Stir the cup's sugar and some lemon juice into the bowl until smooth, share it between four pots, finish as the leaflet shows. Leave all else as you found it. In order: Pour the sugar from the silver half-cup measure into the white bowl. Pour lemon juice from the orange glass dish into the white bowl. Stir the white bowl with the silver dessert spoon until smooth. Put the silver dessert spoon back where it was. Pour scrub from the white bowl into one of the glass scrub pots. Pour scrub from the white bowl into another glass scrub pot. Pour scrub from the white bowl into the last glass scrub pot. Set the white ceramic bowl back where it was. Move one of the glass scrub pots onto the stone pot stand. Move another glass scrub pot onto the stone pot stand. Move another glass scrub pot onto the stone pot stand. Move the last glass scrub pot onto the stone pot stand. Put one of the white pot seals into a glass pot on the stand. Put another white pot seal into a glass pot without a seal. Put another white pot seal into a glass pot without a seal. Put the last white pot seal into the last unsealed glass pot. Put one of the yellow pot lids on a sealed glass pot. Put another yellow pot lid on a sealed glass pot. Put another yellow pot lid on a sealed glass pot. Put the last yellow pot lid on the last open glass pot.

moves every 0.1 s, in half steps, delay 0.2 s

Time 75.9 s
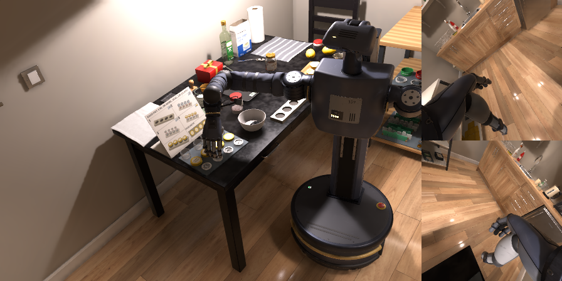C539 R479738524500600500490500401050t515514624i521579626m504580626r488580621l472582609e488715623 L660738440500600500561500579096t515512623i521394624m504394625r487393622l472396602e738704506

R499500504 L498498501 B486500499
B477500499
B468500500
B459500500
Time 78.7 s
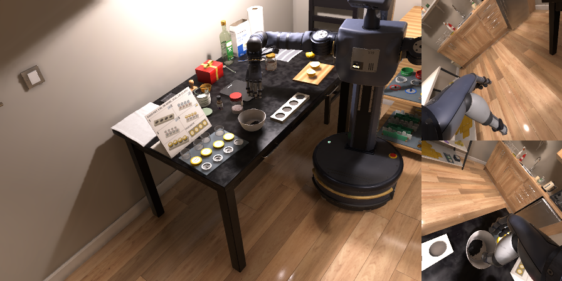C539 R526738628500600500485500401050t515514624i521579626m504580626r488580621l472582609e540715727 L703738535500600500565500576096t515512623i521394624m504394625r487393622l472396602e784705597

R501500502 B500500432
B500500427
L499500502 B500500424
R501500502 B500500422
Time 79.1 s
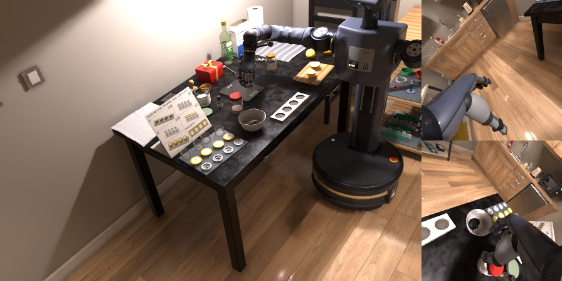C539 R519738660500600500465500406050t515514624i521579626m504580626r488580621l472582609e555714757 L672738531500600500580500561096t515512623i521394624m504394625r487393622l472396602e762705572

B500500421
B500500422
B500500426
B500500430
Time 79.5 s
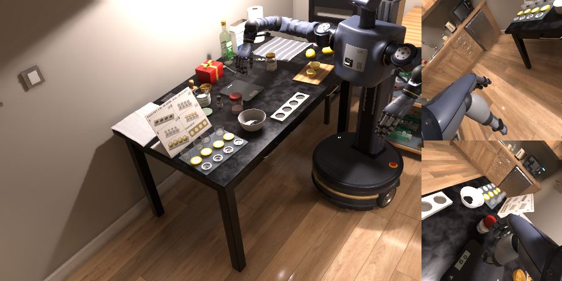C539 R518738692500600500446500416050t515514624i521579626m504580626r488580621l472582609e571714777 L642738535500600500590500543096t515512623i521394624m504394625r487393622l472396602e741706558

B500500436
B500500444
R499498498 L502500499 B500500453
B500500462
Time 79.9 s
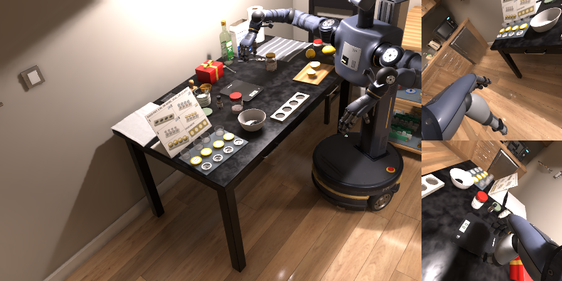C539 R525738725500600500429500429050t515514624i521579626m504580626r488580621l472582609e595714796 L612738545500600500597500523096t515512623i521394624m504394625r487393622l472396602e714706546

R499500498 L501500498 B500500473
R499500498 B500500484
R499500496 L503500497
hold
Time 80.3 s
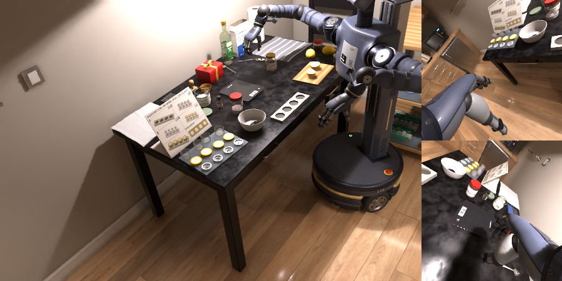C539 R531738742500600500421500438050t515514624i521579626m504580626r488580621l472582609e609714804 L596738553500600500599500511096t515512623i521394624m504394625r487393622l472396602e698705542

hold
hold
hold
Rt500499500i500503500m500498499
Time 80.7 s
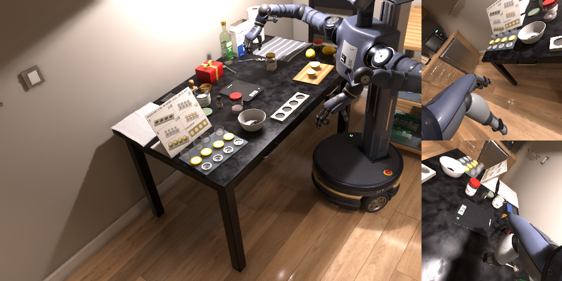C539 R532738743500600500421500439050t515514624i521579626m504580626r488580621l472582609e610715805 L596738553500600500600500510096t515512623i521394624m504394625r487393622l472396602e697705542

Rt500492501i498510501m501484492r500491498l501496500
Rt500485501i496516501m501468474r501473485l504478496
Rt501482500i495521498m502470461r502461461l506461480
Rt501482498i497514498m500482460r502471452l506462459
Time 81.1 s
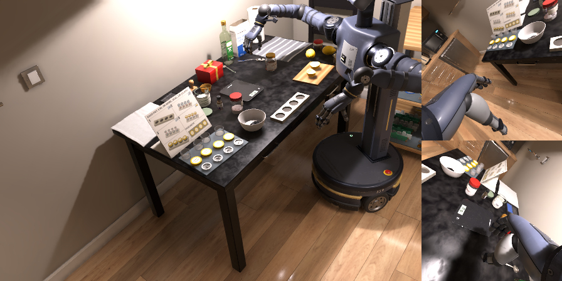C539 R532738743500600500421500439051t515513625i521582626m504575624r488578621l472582609e610715805 L596738553500600500599500510096t515512623i521394624m504394625r487393622l472396602e697705542

Rt500487497m500493478l502478459
Rt500492498i499505499m501498489r501498484l502495474
Ri499503499m501499495r500500497l501501489
Rr500500498l500501496
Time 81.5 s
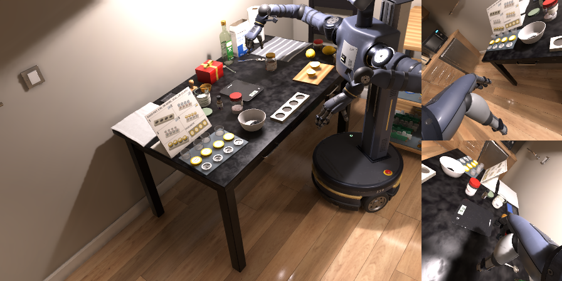C539 R532738743500600500421500439069t515490623i516603625m505544579r490540571l478537567e610715805 L596738553500600500599500510096t515512623i521394624m504394625r487393622l472396602e698705542

Rr500500498l500501497
R501500502t500505501i500496501r500500496
R498508517502496499500t500516502i500485502
R496520538503490497500t500516499i500483498
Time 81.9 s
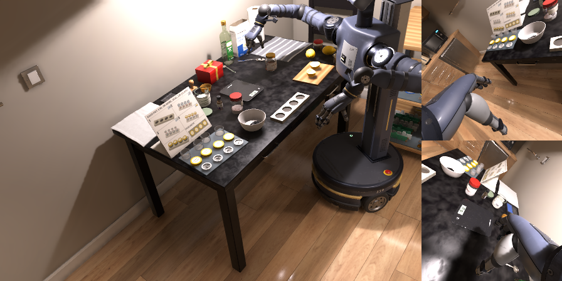C539 R532738743500600500421500439072t515488623i515606624m506544574r490540568l478539561e610715805 L596738553500600500599500510096t515512623i521394624m504394625r487393622l472396602e698705542

R494534562507484494500t500514495i500486494
R490542579509478494500t500510489i500488485
R490546587509476494500t501511484i501489485
R490548587509476494500t501511487i501490489
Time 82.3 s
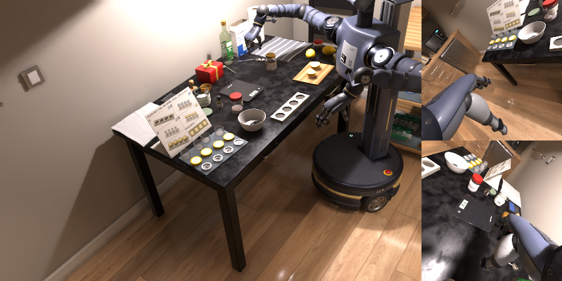C539 R531742751502600503425503434046t515505623i515587622m506544574r490540566l478539560e612714806 L596738553500600500599500510096t515512623i521394624m504394625r487393622l472396602e698705542

R490548587509476496500t501513492i501490496 L500500500
R489548590511474495500t500510497i501489499
R489548590511474493500t501510499i501495500
R490546587511476493500t500505500i500498500
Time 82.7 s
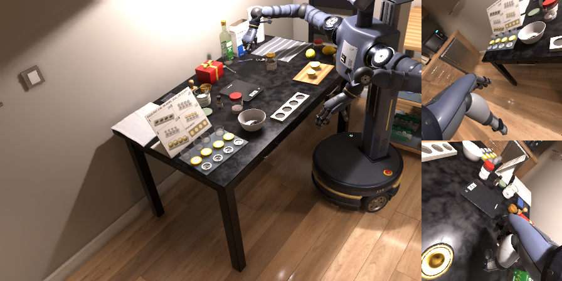C539 R529753772505599511441512420022t517521607i517572608m506544574r490540566l478539560e613714806 L596738553500600500599500510096t515512623i521394624m504394625r487393622l472396602e697705542

R490546587511476493500t499498499i500498499m500500499l500500499
R490546587511474495500t500496500i500498500m499500500
R490548587511476495500t500501500i500498500m500500501
R489548586511476493500t501503501m500500501
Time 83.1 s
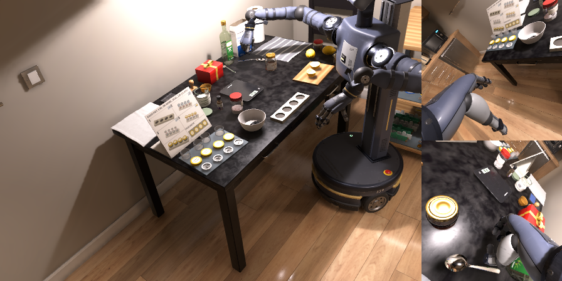C539 R527764792508598519458520412015t516525606i517567607m506544574r490540566l478539560e607718803 L596738553500600500599500510096t515512623i521394624m504394625r487393622l472396602e698705542

R492542562509482496500t501504500
R496534530506490498500t500502499i500496499m500500499
R500520508t500499500i500499500m500501500
Rt500501500i500498500m500500499
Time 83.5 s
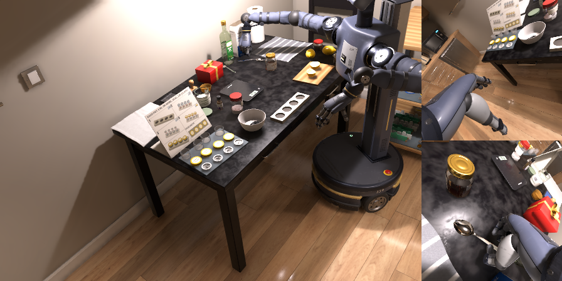C539 R525773808508596526472527408012t517527607i517566608m506543574r490540566l478539559e600722800 L595738553500600500599500510096t515512623i521394624m504394625r487393622l472396602e697705542

R500500500i500501500m500500501
Rt500501500i500501500
hold
hold
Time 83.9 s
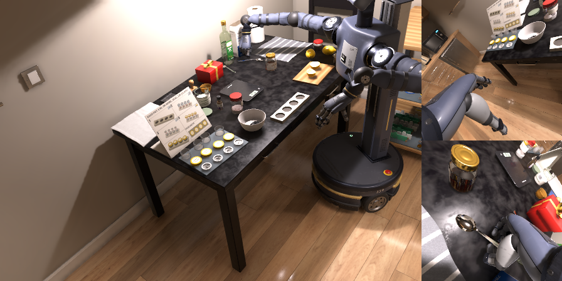C539 R525775808508596526473528408011t517528606i518564608m506543574r490540566l478539559e600722799 L596738553500600500599500510096t515512623i521394624m504394625r487393622l472396602e697705542

R500498500
hold
R500498500
hold
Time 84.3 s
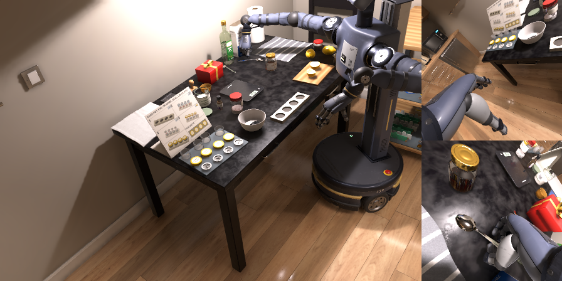C539 R525775808508596527473528408011t517528606i518565608m506543575r490540566l478539559e600722799 L596738553500600500599500510096t515512623i521394624m504394625r487393622l472396602e697705542

hold
R504510499500502500500
R504522499500504500500
R503534497
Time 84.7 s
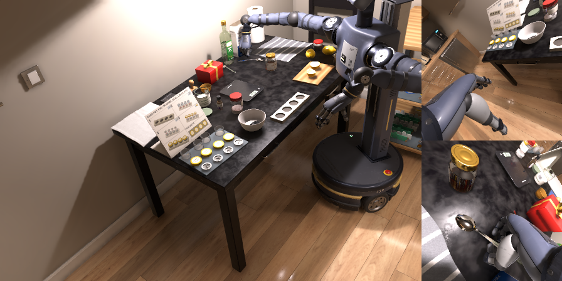C539 R525775808508596527472528408011t517528606i518565608m506543575r490540566l478539559e600722800 L596738553500600500599500510096t515512623i521394624m504394625r487393622l472396602e697705542

R501540498500502500500
R502536499
R500524500
R500512500
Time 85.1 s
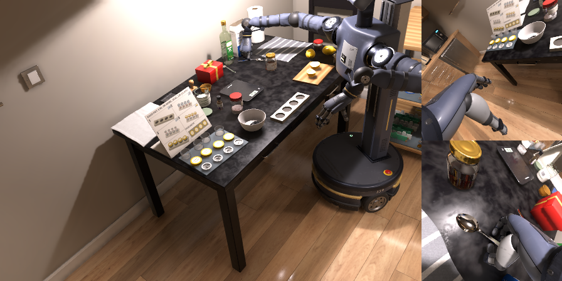C539 R526782808509596527471528409011t517528606i518565608m506543575r490540566l478539559e601723800 L596738553500600500599500510096t515512623i521394624m504394625r487393622l472396602e697705542

L500500500
hold
hold
Rt500505500i500495500
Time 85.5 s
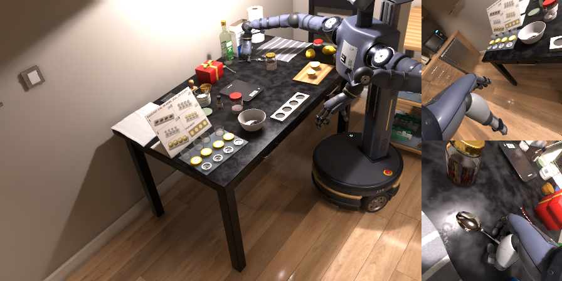C539 R526785808509596526470528409011t517528606i518565608m506543575r490540566l478539559e600724800 L596738553500600500599500510096t515512623i521394624m504394625r487393622l472396602e697705542

hold
hold
Ri500495500
Rt500501500i500495500
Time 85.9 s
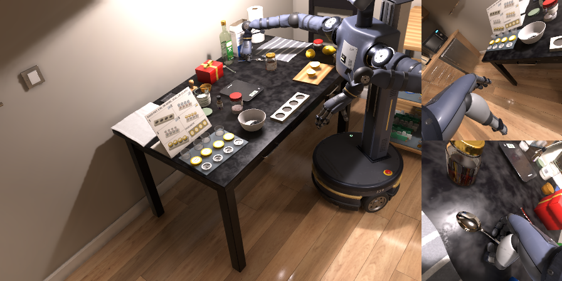C539 R526785808508596526470528409006t517532606i518562608m506543575r490540566l478539559e600724800 L596738553500600500599500510096t515512623i521394624m504394625r487393622l472396602e697705542

Rt500501500
Rt500503500i500495500
Rt500503500i500495500
Rt500503500i500495500
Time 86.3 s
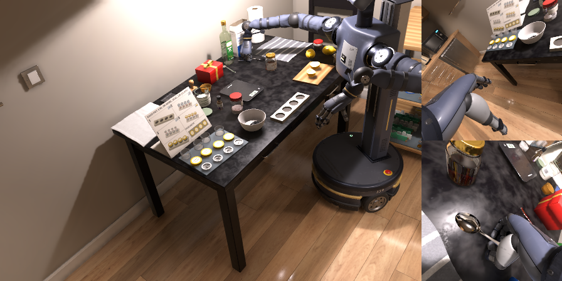C539 R526785808508596526470528409001t517534606i518557608m506543575r490540566l478539559e600724800 L596738553500600500599500510096t515512623i521394624m504394625r487393622l472396602e697705542

Rt500501500i500498500
Rt501501499i501498498m500500499
Rt501502498i501497497m500500497r500500497l501501498
Rt501503498i501496498
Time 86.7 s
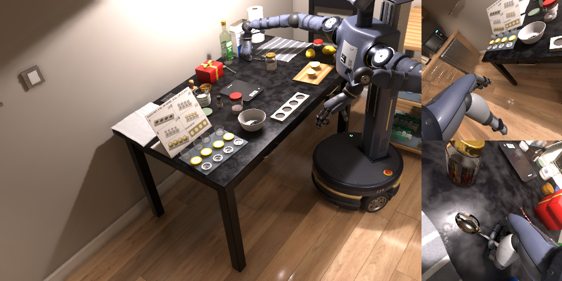C539 R526785808508596526470528409000t517536607i519554609m506543575r490540566l478539559e600724800 L596738553500600500599500510096t515512623i521394624m504394625r487393622l472396602e697705542

Rm500500497r500500497l501500497
Rt500503499m500500497r500500497l500500498
Rm500500497l500500498
Rm500500497r500501498l500501498
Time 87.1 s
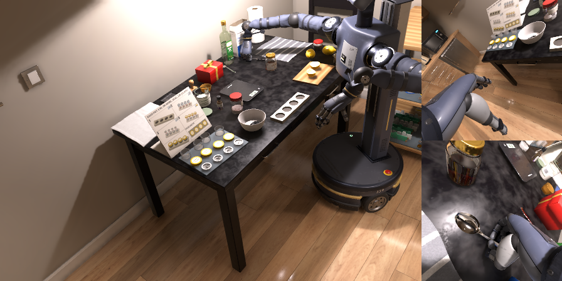C539 R526785808508596527470528409000t518536606i519553608m506543572r490540563l479540557e600724800 L596738553500600500599500510096t515512623i521394624m504394625r487393622l472396602e697705542

hold
Rm500501498r500501499l500501498
hold
R500500500r500501499
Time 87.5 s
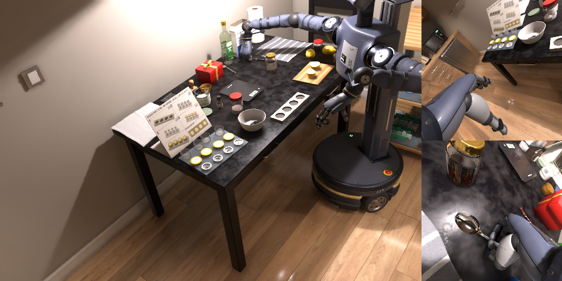C539 R526785808509596527470528409000t518536606i519553608m506543568r490540560l479540555e600724800 L596738553500600500599500510096t515512623i521394624m504394625r487393622l472396602e697705542

R500496500
hold
hold
R500498500
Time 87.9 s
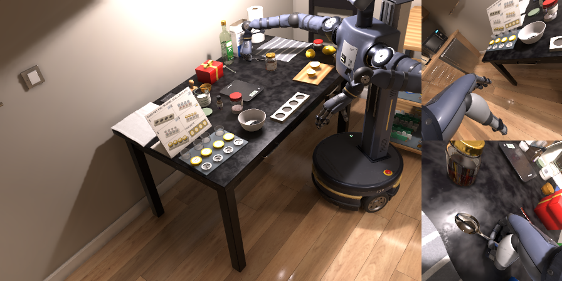C539 R526785808509596527471528409000t518536606i519552608m506544567r490541559l478541553e600724800 L596738553500600500599500510096t515512623i521394624m504394625r487393622l472396602e697705542

hold
Rt501504498m500500499
R500498500t501507496i501495497
R500492500t502512494i502491495
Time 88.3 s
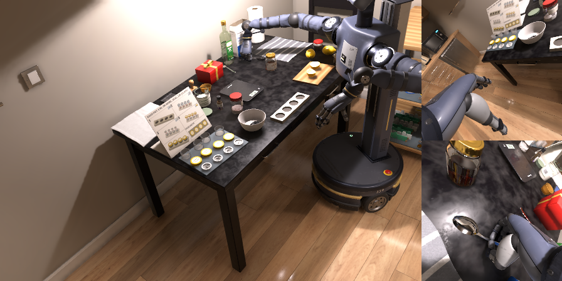C539 R526784808508596527470528409000t517537606i520552607m506544567r490541559l478541553e600724800 L596738553500600500599500510096t515512623i521394624m504394625r487393622l472396602e697705542

R500486500t502514492i502488493m500500499r500501498l500500499
R502480499m500500498
R502474499t502514492r500501498l500501498
R500470500m500501498r499501498
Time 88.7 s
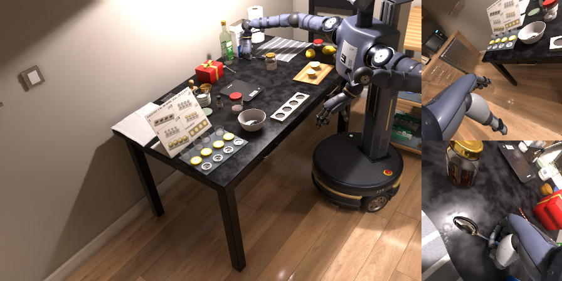C539 R526783808508596527470528409000t518538606i519550607m506544566r490542559l478541553e601723800 L595738553500600500599500510096t515512623i521394624m504394625r487393622l472396602e697705542

R499468498
R499468498
R500478500
R501490502
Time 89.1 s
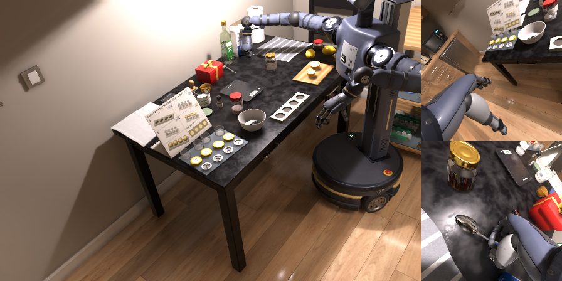C539 R526777808508596527470528409000t518539606i519550607m507545563r490543556l478542551e601722800 L595738553500600500599500510096t515512623i521394624m504394625r487393622l472396602e697705542

Re498494501
hold
hold
hold
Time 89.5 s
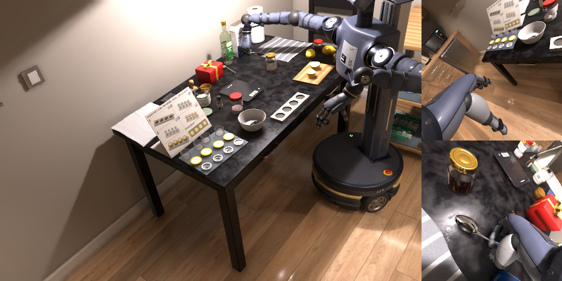C539 R526774808509596527471528409000t518539606i519550607m507545563r490543556l478542551e601721800 L595738553500600500599500510096t515512623i521394624m504394625r487393622l472396602e697705542

R499480496
R498458486499500502500
R498442459500498506500
R497434433501498512500
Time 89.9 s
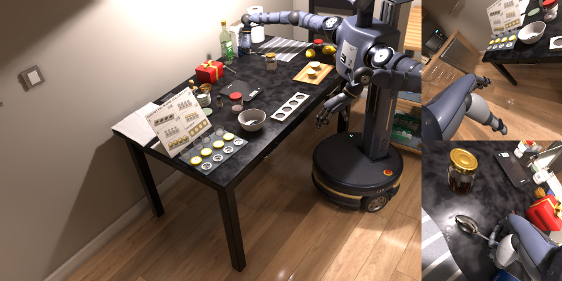C539 R526772808508596526470528409000t518539606i519550607m507545563r490543556l478542551e601721800 L595738553500600500599500510096t515512623i521394624m504394625r487393622l472396602e697705542

R493432419500496515500
R492432415500496515500
R493440411500496515500
R493448409500496516500
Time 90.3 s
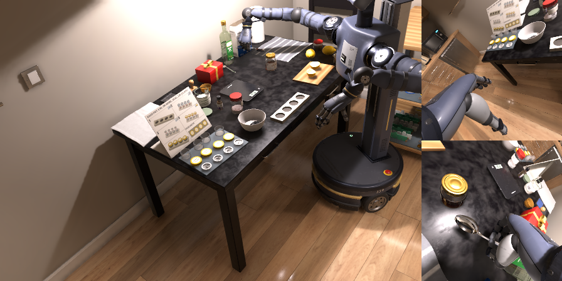C539 R524759795500596527470526408000t518539606i519550607m507545563r490543556l478542551e605718802 L596738553500600500599500510096t515512623i521394624m504394625r487393622l472396602e697705542

R493464403498496517500
R491480397499496519500
R491490395499494519500
R490492393499494519500
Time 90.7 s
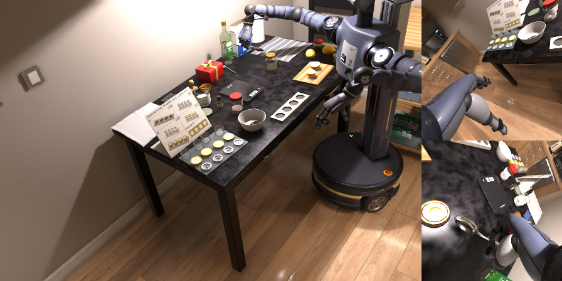C539 R522747772486595527470522407000t518539606i519550607m507545563r490543556l478542551e605717802 L596738553500600500599500510096t515512623i521394624m504394625r487393622l472396602e697705542

R492494392499494519500e477504490
R492494392501496518500e471502485
R490492393501496518500
R490494393499494519500
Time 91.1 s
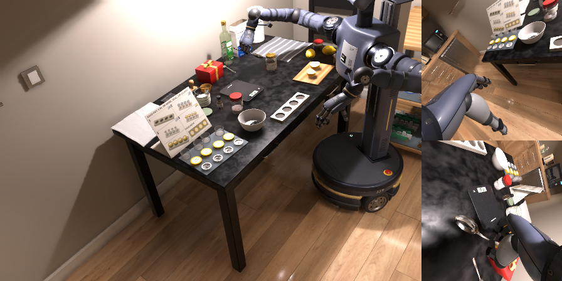C539 R519746752473593527471518406000t518539606i519550607m507545563r490543556l478542551e601718801 L595738553500600500599500510096t515512623i521394624m504394625r487393622l472396602e697705542

R491494395499494521500
R491494395499494521500
R492494392501494518500
R492494392501496518500
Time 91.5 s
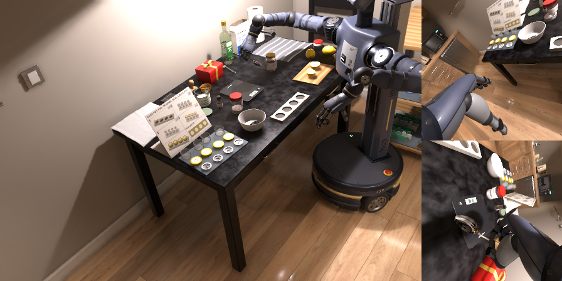C539 R516744729459587526472515405000t518539606i519550607m507545563r490543556l478542551e592720795 L595738553500600500599500510096t515512623i521394624m504394625r487393622l472396602e697705542

R490494393499496521500
R491494395499494521500e446506438
R493494394501494518500
R490492393501494518500
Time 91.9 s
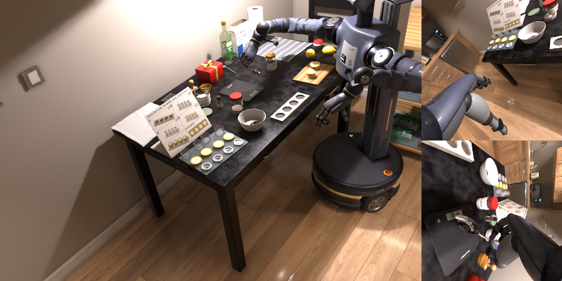C539 R514743705446580525473511404000t518539606i519550607m507545563r490543556l478542551e579723783 L595738553500600500599500510096t515512623i521394624m504394625r487393622l472396602e697705542

R490494393499494521500
R491494395499496521500
R491494395501496520500
R491494395501494520500
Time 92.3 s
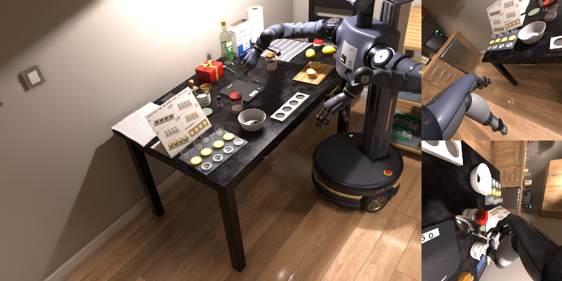C539 R511741682434572523476508403000t518539606i519551607m507545563r490543556l478542551e568725767 L595738553500600500599500510096t515512623i521394624m504394625r487393622l472396602e697705542

R493496394499494519500
R491494395499494519500
R491494395501494520500e484498409
R490496393501494520500e490496407
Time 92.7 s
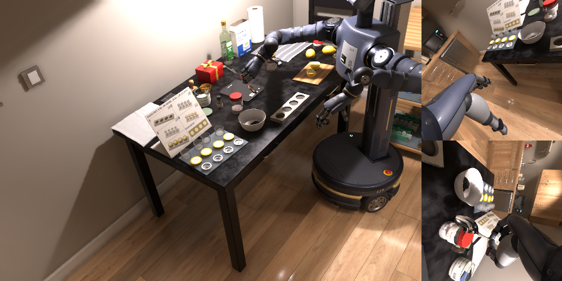C539 R508739658424561520478505403000t518539606i519551607m507545563r490543556l478542551e561727748 L595738553500600500599500510096t515512623i521394624m504394625r487393622l472396602e697705542

R490498393499494521500e496500406
R490504399499496519500e502504413
R492514422500496515500
R494520448501496510500
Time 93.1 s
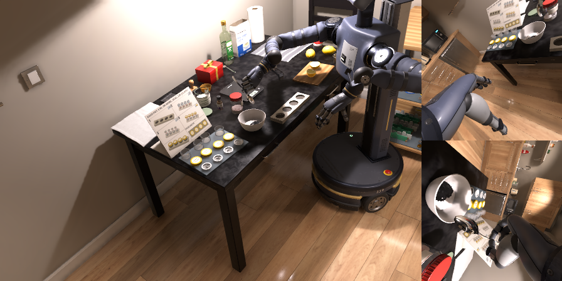C539 R506738635415549518481503402000t518539606i519551607m507545563r490543556l478542551e558727728 L596738553500600500599500510096t515512623i521394624m504394625r487393622l472396602e697705542

R496516476500498506500
R498506494
hold
hold
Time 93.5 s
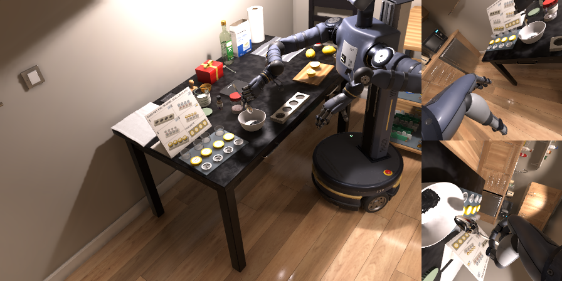C539 R504741622411542516483502402000t518539606i519551608m507545563r490543556l478542551e559729716 L596738553500600500599500510096t515512623i521394624m504394625r487393622l472396602e697705542

hold
hold
hold
R499500502
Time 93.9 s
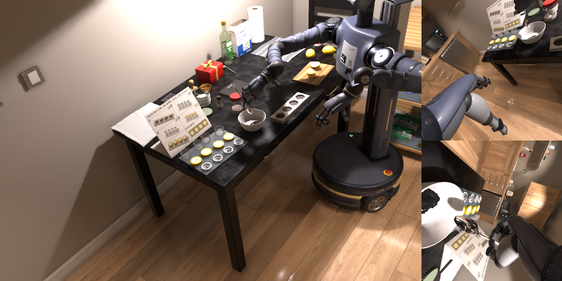C539 R504741622411542516483501401000t518539606i519551608m507545563r490543556l478542551e559729717 L596738553500600500599500510096t515512623i521394624m504394625r487393622l472396602e697705542

hold
hold
hold
R504514499499500498500
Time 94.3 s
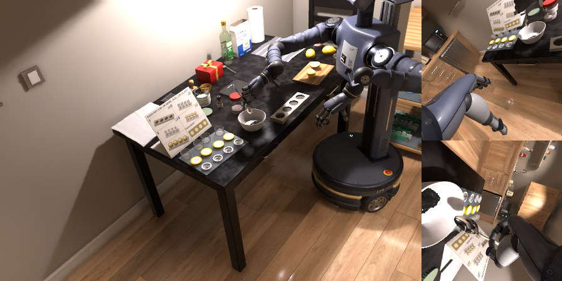C539 R504741622411542516483501401000t518539606i519551608m507545563r490543556l478542551e559729717 L596738553500600500599500510096t515512623i521394624m504394625r487393622l472396602e697705542

R508530498500500494500
R505548497
R501556498
R502564499
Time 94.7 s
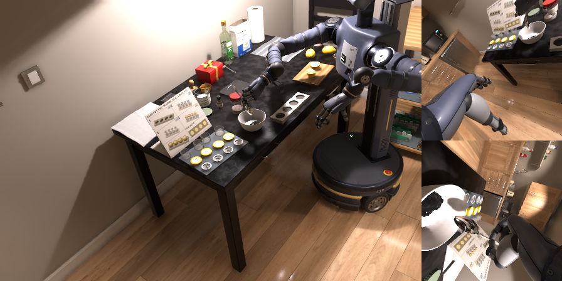C539 R505746622412545516483502401000t518539606i519551608m507545563r490543556l478542551e560732717 L596738553500600500599500510096t515512623i521394624m504394625r487393622l472396602e697705542

R499560502
R487546512
R476528519
R479512508
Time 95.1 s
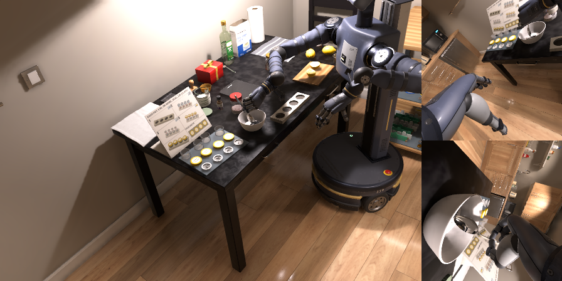C539 R505757622412545516483502401000t518539606i519551608m507545563r490543556l478542551e561738717 L595738553500600500599500510096t515512623i521394624m504394625r487393622l472396602e697705542

R489504490
R501500479
R505500480
R510500485
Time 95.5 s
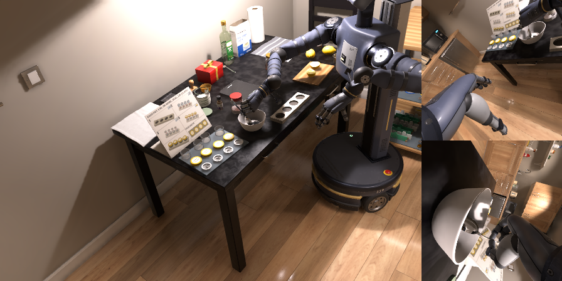C539 R501761623412545516483502401000t518539606i519551608m507545563r490543556l478542551e562739717 L595738553500600500599500510096t515512623i521394624m504394625r487393622l472396602e697705542

R514502492e500496494
R518502499t504514491m500500499
R519500509
R510502516
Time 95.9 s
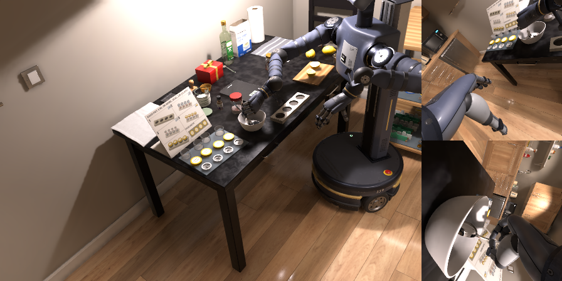C539 R503761620412545516483502401000t516539606i519551608m507545563r490543556l478542551e562739715 L596738553500600500599500510096t515512623i521394624m504394625r487393622l472396602e697704542

R501502520
R492502517
R486502510
R482500501
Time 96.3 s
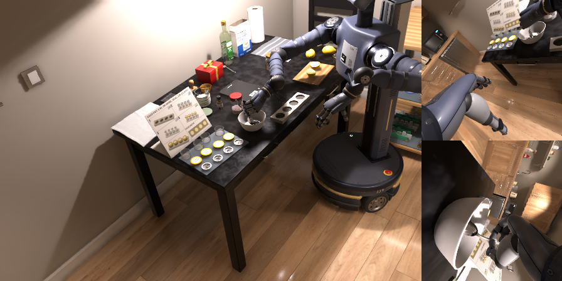C539 R505761622412544516483502401000t517539606i519551608m507545562r490543556l478542551e562739718 L596738553500600500599500510096t515512623i521394624m504394625r487393622l472396602e697704542

R481500492
R483500484
R488500478
R497500472
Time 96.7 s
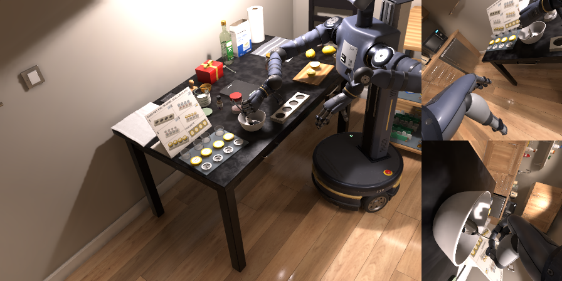C539 R501761622412545516483502402000t518539606i519551608m507545562r490543556l478542551e562739716 L596738553500600500599500510096t515512623i521394624m504394625r487393622l472396602e697704542

R506500469
R521500476
R532500489
R537502507
